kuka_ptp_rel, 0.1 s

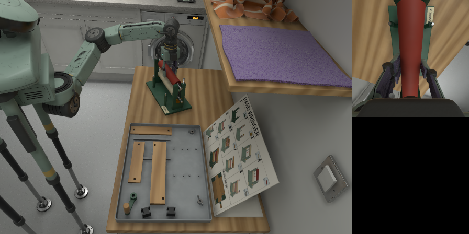R joints -60 106 78 84 -105 -103 57, 751 151 162, 0 0 -100, -100 -9 0, 43. Torso joints 591. Base. Camera 371 -829 890, 29 64 -71, 93 -35 7

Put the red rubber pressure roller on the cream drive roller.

PTP_REL {A1 -0.12, A2 -0.35, A3 0.11, A4 0.40, A5 0.29, A6 0.23, A7 -0.16}
GRIP(33.6)
